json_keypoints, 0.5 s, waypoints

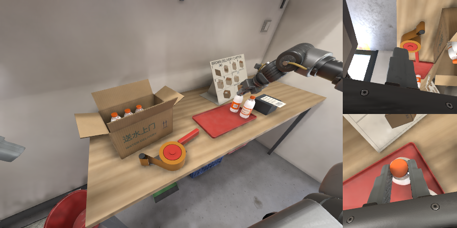R 610 -606 139, 60 -9 -80, -15 -99 0, 25. L 319 192 300, -1 -50 -87, 100 -1 0, 0. Base. Head -17 38. Camera 133 -26 466, 76 -23 -61, -30 -96 0
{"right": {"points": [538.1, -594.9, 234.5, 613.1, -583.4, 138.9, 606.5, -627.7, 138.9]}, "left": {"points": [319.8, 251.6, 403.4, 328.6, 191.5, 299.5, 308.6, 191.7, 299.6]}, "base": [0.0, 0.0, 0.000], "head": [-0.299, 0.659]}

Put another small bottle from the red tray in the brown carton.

{"right": {"points": [542.0, -579.7, 270.4, 615.1, -578.7, 174.7, 612.6, -598.6, 174.7]}, "left": {"points": [319.9, 251.9, 403.4, 328.6, 191.8, 299.4, 308.6, 192.0, 299.5]}}
